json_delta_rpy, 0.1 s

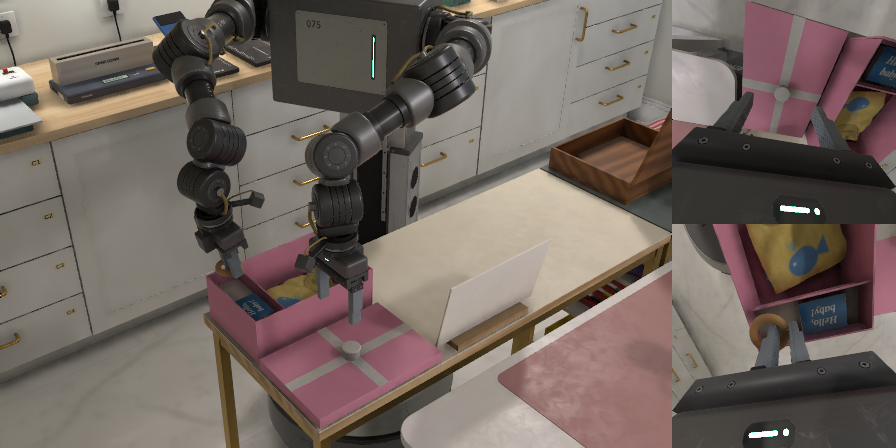R 598 -33 135, -18 10 -98, 51 86 0, 15. L 655 214 162, 0 1 -100, -50 -86 -1, 81. Base. Camera 1705 664 1053, -78 -34 -54, -39 92 -1

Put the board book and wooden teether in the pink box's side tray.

{"right": {"position": {"x": 0.0, "y": 0.4, "z": -0.3}, "grip": 0.10}}
